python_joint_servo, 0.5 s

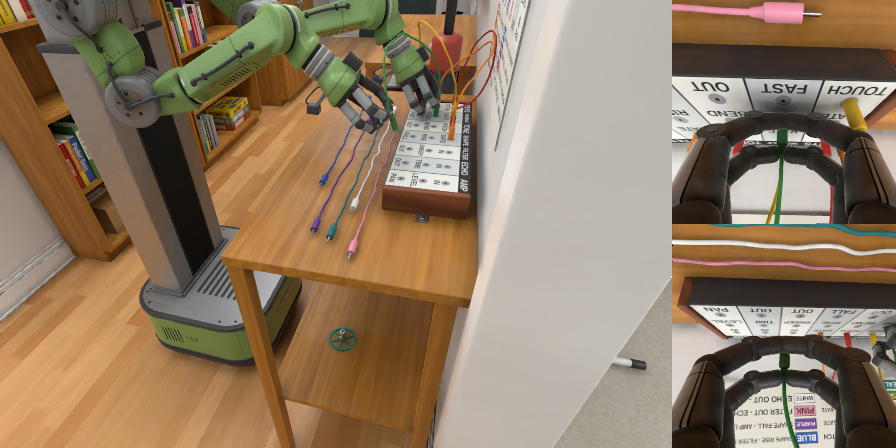R joints -16 -7 10 114 148 80 78, 569 -94 875, 76 7 -65, -9 100 0, 0, tips 19 -5 131, 18 4 132, -18 8 130, -18 -9 131. L joints -11 -4 46 62 18 -84 -54, 642 118 824, 55 0 -83, -1 100 0, 0, tips 19 5 131, 18 -4 132, -18 -11 130, -18 8 129. Torso joints 678. Base. Camera 687 -802 1183, -25 75 -61, 96 28 -4
right.servo_j([-0.282, -0.129, 0.175, 1.994, 2.585, 1.401, 1.353])
right.gripper.move(0.000)
right.move_thumb(0.019, -0.005, 0.131)
right.move_index(0.018, 0.004, 0.132)
right.move_middle(-0.018, 0.008, 0.130)
right.move_ring(-0.018, -0.009, 0.131)
left.servo_j([-0.184, -0.076, 0.805, 1.084, 0.318, -1.470, -0.950])
left.gripper.move(0.000)
left.move_thumb(0.019, 0.005, 0.131)
left.move_index(0.018, -0.004, 0.132)
left.move_middle(-0.018, -0.011, 0.130)
left.move_ring(-0.018, 0.008, 0.129)
torso.move(0.678)
base.move(0.000, 0.000, 0.000)

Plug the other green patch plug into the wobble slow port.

right.servo_j([-0.283, -0.130, 0.177, 1.996, 2.584, 1.404, 1.352])
right.move_thumb(0.019, 0.014, 0.115)
right.move_index(0.018, -0.026, 0.105)
right.move_middle(-0.018, -0.018, 0.108)
right.move_ring(-0.018, 0.018, 0.108)
left.servo_j([-0.184, -0.070, 0.814, 1.074, 0.332, -1.503, -0.942])
left.move_thumb(0.019, -0.012, 0.117)
left.move_index(0.018, 0.022, 0.108)
left.move_middle(-0.018, 0.014, 0.111)
left.move_ring(-0.018, -0.017, 0.111)
